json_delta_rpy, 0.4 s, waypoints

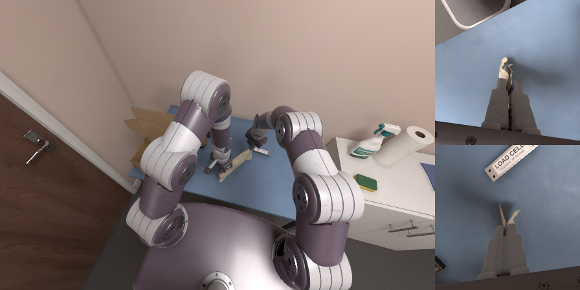R 529 -41 947, 9 5 -99, -57 -81 -9, 2. L 358 87 948, 0 -1 -100, 58 82 0, 7. Base. Camera 12 18 1672, 55 14 -82, 24 -97 0

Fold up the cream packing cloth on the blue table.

{"right": {"position": {"x": 38.7, "y": 53.5, "z": 0.6}, "rotation": {"roll": 7.7, "pitch": -6.9, "yaw": -0.5}}, "left": {"position": {"x": 39.4, "y": 53.8, "z": 0.8}, "rotation": {"roll": 0.4, "pitch": -0.1, "yaw": 0.2}, "grip": 0.05}}
